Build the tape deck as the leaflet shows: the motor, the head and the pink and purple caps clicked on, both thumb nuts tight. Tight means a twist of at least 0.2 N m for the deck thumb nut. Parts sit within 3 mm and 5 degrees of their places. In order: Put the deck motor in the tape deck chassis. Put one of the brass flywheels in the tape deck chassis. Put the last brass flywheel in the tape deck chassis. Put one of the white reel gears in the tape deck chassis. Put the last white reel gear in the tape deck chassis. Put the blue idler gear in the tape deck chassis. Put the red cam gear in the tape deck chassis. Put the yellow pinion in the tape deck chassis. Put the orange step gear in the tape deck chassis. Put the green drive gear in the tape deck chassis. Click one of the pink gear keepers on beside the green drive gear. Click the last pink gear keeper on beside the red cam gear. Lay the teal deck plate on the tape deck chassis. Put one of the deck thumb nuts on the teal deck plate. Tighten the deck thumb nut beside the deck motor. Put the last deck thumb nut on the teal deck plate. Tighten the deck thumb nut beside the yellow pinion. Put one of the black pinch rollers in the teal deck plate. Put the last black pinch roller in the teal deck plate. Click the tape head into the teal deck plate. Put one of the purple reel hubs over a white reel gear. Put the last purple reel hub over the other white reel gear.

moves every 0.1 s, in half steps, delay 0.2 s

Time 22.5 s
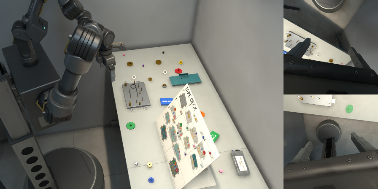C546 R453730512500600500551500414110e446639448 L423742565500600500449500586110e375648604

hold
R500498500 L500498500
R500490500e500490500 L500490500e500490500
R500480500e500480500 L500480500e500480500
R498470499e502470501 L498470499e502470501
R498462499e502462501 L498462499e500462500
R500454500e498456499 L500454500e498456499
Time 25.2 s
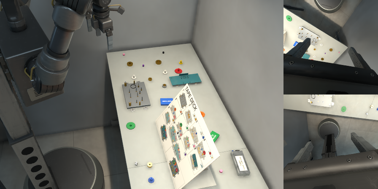C546 R453681512500600500551500414110e445590447 L423693566500600500449500586110e374599603

R500456500e500458500 L500458500e500458500
R500460500e502458501 L500460500e502458501
R500468500e505458504 L500466500e506460501
R498478499e505468504 L498478499e508470502
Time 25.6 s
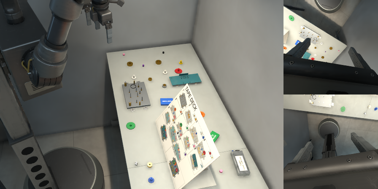C546 R453673512500600500551500414110e445583447 L423685566500600500449500586110e374593603

R500486500e504482502 L500488500e504482502
hold
hold
hold
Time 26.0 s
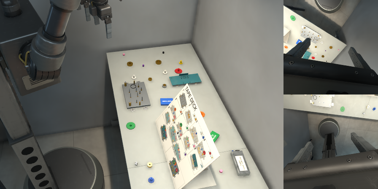C546 R452668512500600500551500414110e446576448 L423680565500600500449500586110e375586604

hold
hold
B500500495
B500500484
B500500471
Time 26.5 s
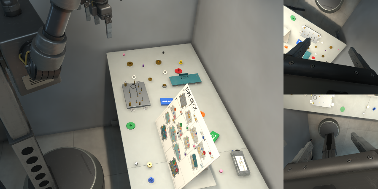C546 R453668512500600500551500414110e446576448 L423680565500600500449500586110e375586604

R502500496 L502498496 B500500459
B500500449
R501500494 B500500439
L500500496 B500500432
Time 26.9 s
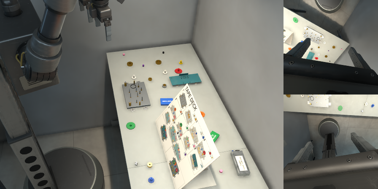C546 R454668504500600500543500410110e440576438 L429680560500600500457500590110e387586601

B500500427
B500500422
L500498500 B500500420
B500500422
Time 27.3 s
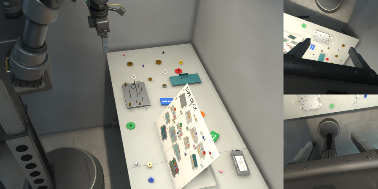C546 R454668483500600500523500403110e426576421 L441680543500600500477500597110e409586592

B500500423
B500500428
B500500433
B500500441
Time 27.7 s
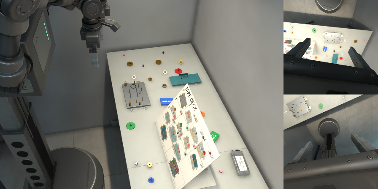C546 R449668462500600500501500400110e408576408 L450680522500600500500500600110e430586578

B500500451
L498500504 B500500461
B500500473
B500500485
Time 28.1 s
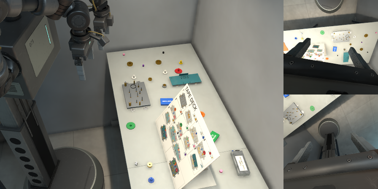C546 R442668447500600500484500401110e395576401 L453680507500600500516500599110e442586566

R502500505 L500500504 B502500491
B509500482
R502500501 L504500502 B518499463
B525499448
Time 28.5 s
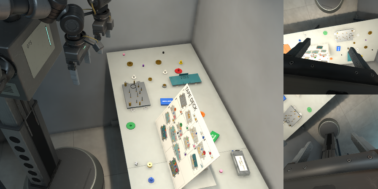C546 R440668443500600500479500402110e392576400 L454680503500600500521500598110e446586562

B527499443
L506502487 B525499447
B519499459
B511500478
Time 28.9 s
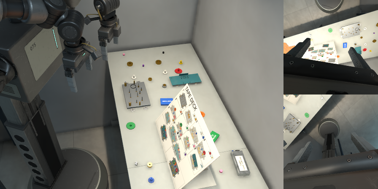C546 R442668431500600500467500406110e388576394 L463680488500600500533500594110e461586549

hold
R490494517 L490496517
R497496512
hold
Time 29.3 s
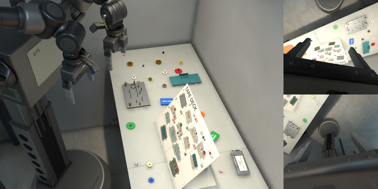C546 R442669422500600501460500409110e386577390 L468680477500600500540500591110e471586539

hold
L504502491
hold
hold
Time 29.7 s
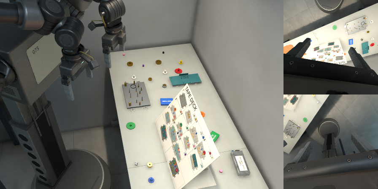C546 R442668424500600500460500408110e386576391 L467680479500600500540500592110e470586540

hold
hold
L513520515500488500460
L526542528500474500460
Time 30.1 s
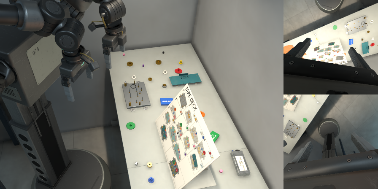C546 R441668424500600500460500408110e386576391 L467680479500600500540500592110e470586540

L539566548500460500460
L547582565500452500460
L550590575500446500460e554554539
L550590575500446500460e560568546
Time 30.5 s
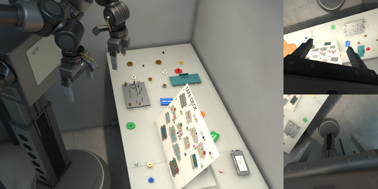C546 R442668423500600500460500408110e386576391 L472688484500600500524500597090e476591543

L551592573500446500462e564586555
L550592571500444500500e565604567
L553590570501444498500e555608571
L552590572501446498500e541608571
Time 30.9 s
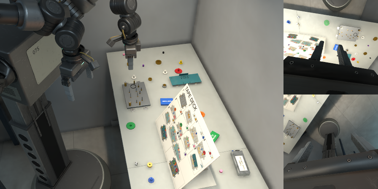C546 R442668424500600500460500408110e386576391 L483707500499600500485500599033e489606553

L551592573501446498500e530614576
L549592573501444498500e518606573
L550590571501444498500
L552590572500444500500e496590569
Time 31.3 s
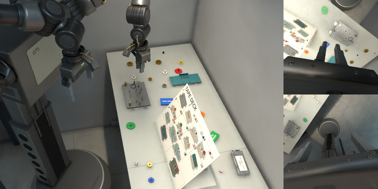C546 R442668423500600500460500408110e386577391 L495729516499600500443500582023e499635572

L553592570500444500500e489588568
L552592572501444498500e485584559
L553590570499446497500e482576547
L553590570499444497500
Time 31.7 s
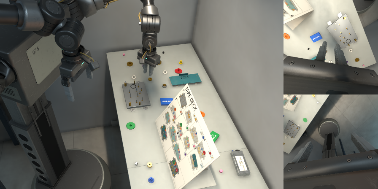C546 R442668423500600500460500408110e386576391 L504746530499600500418499557023e498649583

L553590570501444498500
L553590570501444498500
L555590571499444497500
L554588568499446497500
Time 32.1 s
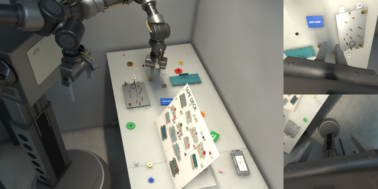C546 R442668424500600500460500408110e385577391 L515766545499600500402499519023e495663591

L550582562499450497500
L544572552498458499500
L532550535498470499500
L520528518499482497500
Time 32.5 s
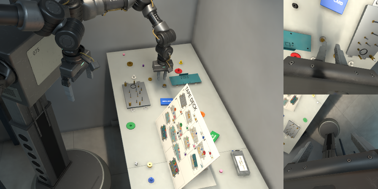C546 R442668423500600500460500408110e385577391 L526784560499600501402499480023e494674592

L511512505499490497500
hold
hold
hold
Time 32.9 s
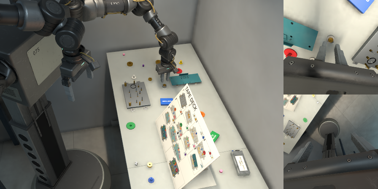C546 R442668423500600500460500408110e385577391 L531792566500600500407500464023e494679590

hold
hold
L501524498
L501546498
L499546497
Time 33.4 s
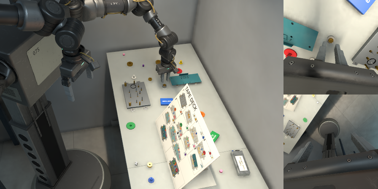C546 R442668424500600500460500408110e385577391 L531792565500600500406500465023e494679590

L501530498
L501516498
hold
hold
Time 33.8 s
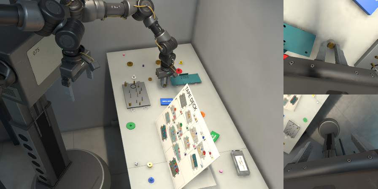C546 R442668423500600500460500408110e385577391 L531801565500600500406500465023e495685586

L500502500500500500477
hold
hold
hold
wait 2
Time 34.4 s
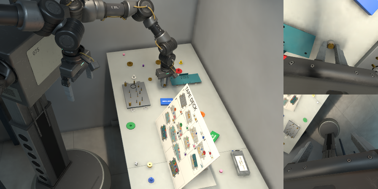C546 R442668423500600500460500408110e385577391 L531801565500600500406500465024e495685586

hold
hold
hold
hold
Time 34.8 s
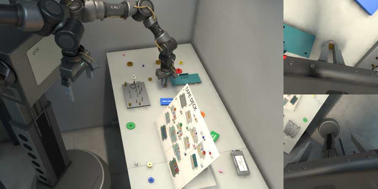C546 R442668423500600500460500408110e385577391 L531801565500600500406500465014e495685586

L500476500
L494448499e496458522
L466432497500498500500
L429436495
L397458493500496500500
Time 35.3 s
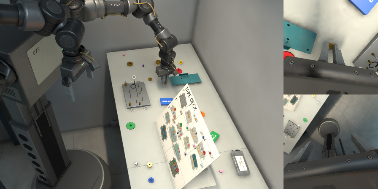C546 R442668423500600500460500408110e386577391 L530794565501600500407500465014e495681588

L383480490499494502500
L374494490499492502500
L376498489499492502500
L387498490500494500500
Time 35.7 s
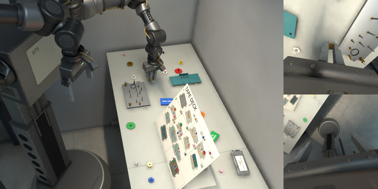C546 R442668424500600500460500408110e386576391 L505787563501600500408500461013e485675603

L402498491502494501500e485502517
L430496493
L458498495499498502500
L480500499
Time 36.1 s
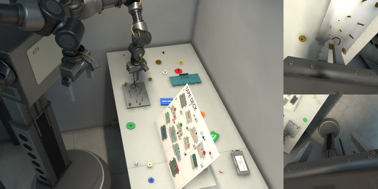C546 R442668424500600500460500408110e386576391 L486786562501600500410501457013e481675608

hold
hold
hold
L501502498
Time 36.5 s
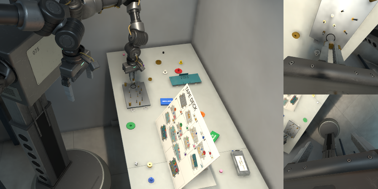C546 R442668424500600500460500408110e386577391 L483786561500600500410500456013e480676609

L501508498
L501522498
L500534500e501524494
L500542500e501532489
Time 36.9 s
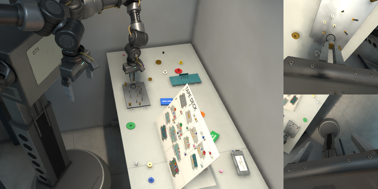C546 R442668423500600500460500408110e386577391 L483787561500600500410500456013e481676608

L500542500
L500528500
L500514500
L500506500
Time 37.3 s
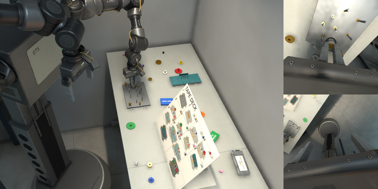C546 R442668424500600500460500408110e386576391 L483796561500600500410500456013e481681606

hold
L500502500
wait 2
L500506500
L500512500
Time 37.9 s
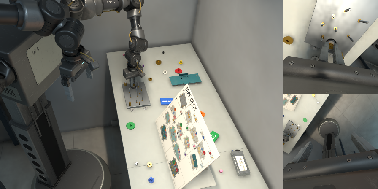C546 R442668423500600500460500408110e386576391 L483797561500600500410500456013e482683605

L500516500
L500522500
L500526500
L500528500
L500528500
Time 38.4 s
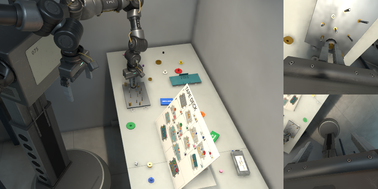C546 R441668423500600500460500408110e386576391 L483797561501600500410501456013e482683605

hold
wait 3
L500518500
L500508500
L500500500
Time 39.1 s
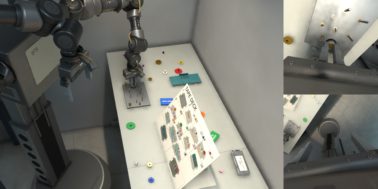C546 R441668423500600500460500408110e386577391 L483797561500600500410500456013e482683605

L500494500
hold
hold
hold
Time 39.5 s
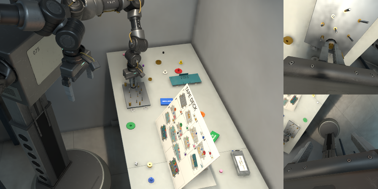C546 R442668424500600500460500408110e386577391 L483797561500600500410500456013e481683606

hold
hold
L500496500
L500500500500500500511
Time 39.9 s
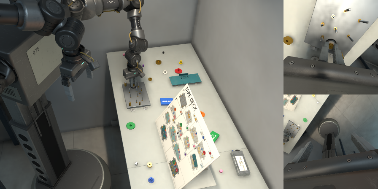C546 R442668424500600500460500408110e386576391 L483797561500600500410500457013e481683605

hold
hold
hold
hold
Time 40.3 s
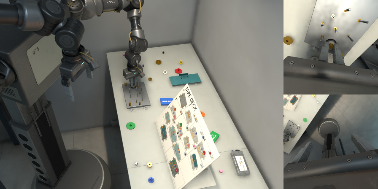C546 R442668423500600500460500408110e386576391 L483797561500600500410500457022e481683605

hold
hold
L500474500
L500448504
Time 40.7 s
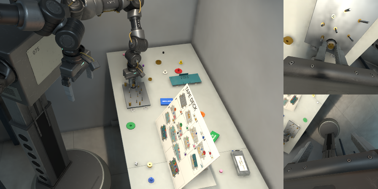C546 R442668424500600500460500408110e386576391 L483797561500600500410500456024e481683606

L497434525500496500500
L492438554500492500500
L488468585500488500500
L486502608500486500500
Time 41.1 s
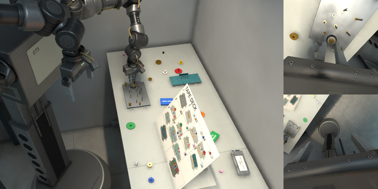C546 R442668423500600500460500408110e386576391 L483788563500600500410500456024e478678610

L484520621500484500500
L485522619500486500500
L487522620500486500500
L486520617500484500500
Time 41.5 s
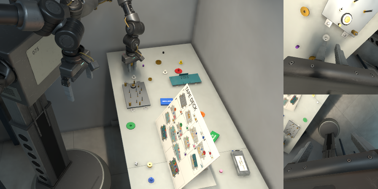C546 R442668424500600500460500408110e386576391 L480787587500600499416500446024e459670625

L487518605500486500500
L489516588501488498500
L492512563503492499500
L495506538502496501500
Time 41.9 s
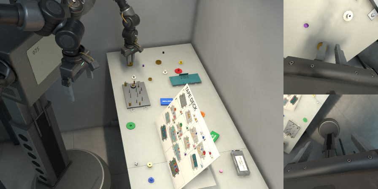C546 R442668423500600500460500408110e386576391 L477791610500600499422499438024e452667629

L498502517500498500500
hold
hold
hold
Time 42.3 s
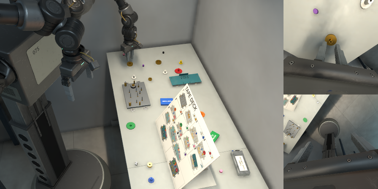C546 R442668424500600500460500408110e386576391 L476792618500600500424500435024e451667630

L501522498
L501544498
L499544497
L501530498
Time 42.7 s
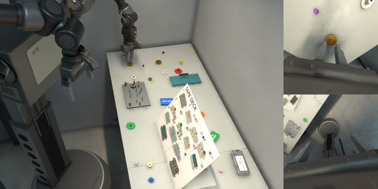C546 R442668423500600500460500408110e386576391 L476794618500600500424500435024e452667629

L500514500
L498504499
hold
L498498499500500500476
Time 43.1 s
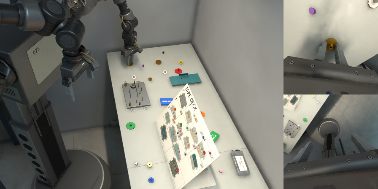C546 R442668424500600500460500408110e386576391 L477801617500600500424500435024e457672626

hold
hold
hold
hold
